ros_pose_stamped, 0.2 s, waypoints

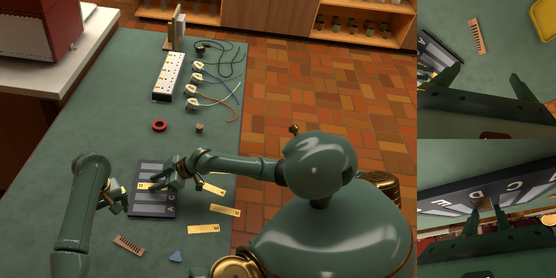R 614 200 27, 43 66 -62, -84 55 0, 35. L 511 396 117, 0 0 -100, 0 100 0, 110. Camera -59 484 963, 57 -42 -70, -54 -84 7
right_pose: {position: {x: 0.6139, y: 0.1998, z: 0.0273}, orientation: {x: -0.430, y: 0.792, z: 0.207, w: 0.381}}
right_gripper: {position: 0.0352}
left_pose: {position: {x: 0.5110, y: 0.3960, z: 0.1174}, orientation: {x: -0.001, y: 1.000, z: 0.000, w: 0.000}}
left_gripper: {position: 0.1100}

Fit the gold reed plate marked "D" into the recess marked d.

right_pose: {position: {x: 0.6137, y: 0.2000, z: 0.0270}, orientation: {x: -0.430, y: 0.792, z: 0.207, w: 0.381}}
right_gripper: {position: 0.0410}
left_pose: {position: {x: 0.5109, y: 0.3958, z: 0.1174}, orientation: {x: -0.001, y: 1.000, z: 0.000, w: 0.000}}
